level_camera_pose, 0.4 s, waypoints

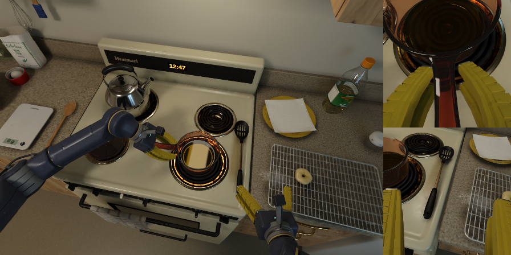R 216 676 215, 2 50 87, 100 0 -2, 110. L -74 772 397, 69 72 -9, -12 0 -99, 33. Camera 816, 0 83 55, 100 0 0
R554669304502550587600500498110 L481693349569572491488500401033

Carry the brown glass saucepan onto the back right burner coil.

R554669304502549587600500497110 L481693349569572491488500401000
